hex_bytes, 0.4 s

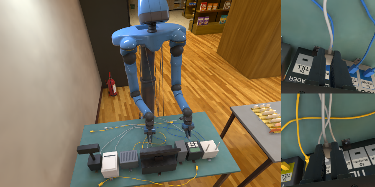R 27 1112 694, -1 93 -37, 100 1 -2, 14. L 365 1112 729, 10 93 -36, 96 0 27, 14. Base. Camera 1195, -3 64 77, 100 5 0

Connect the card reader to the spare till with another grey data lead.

748A118477867F86BDFF07058838658948109A2FF0800800800
